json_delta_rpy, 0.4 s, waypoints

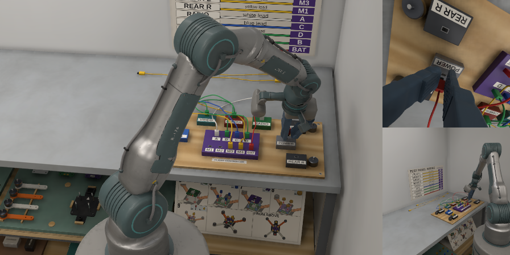R 285 -487 836, 24 -1 -97, 24 97 5, 10. Base. Camera -897 60 1964, 74 -16 -65, -24 -97 -3

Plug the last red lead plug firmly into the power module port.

{"arm": {"position": {"x": 1.4, "y": 3.0, "z": -11.6}, "rotation": {"roll": 0.0, "pitch": 0.1, "yaw": 0.5}, "grip": 0.00}}
